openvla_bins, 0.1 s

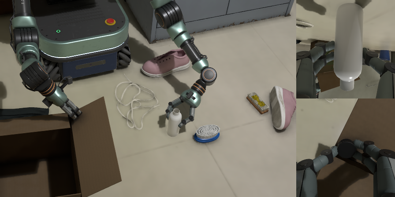R -271 49 1775, 42 53 73, 63 41 -66, 24, tips 0 -21 144, 12 21 146, -12 20 146. L 110 88 2071, -62 77 -12, 74 53 -41, 44, tips 0 36 145, 12 -25 146, -12 -26 146. Camera 1641, 8 -68 -73

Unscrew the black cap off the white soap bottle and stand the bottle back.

128 128 128 128 128 128 53 128 127 128 128 130 128 128 129 128 128 128 128 128 128 128 93 128 130 128 128 126 128 128 126 128
